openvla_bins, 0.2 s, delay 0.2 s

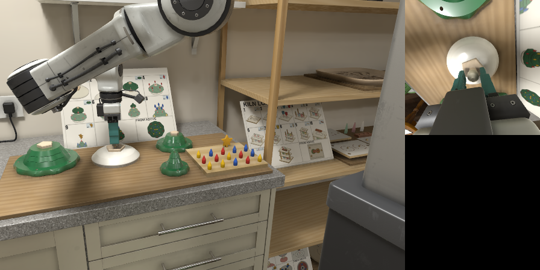R -287 10 1042, -2 94 33, -25 -33 91, 35. Base. Camera 450, 2 -94 -34

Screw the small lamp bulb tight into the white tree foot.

128 128 128 129 83 112 86 128 128 128
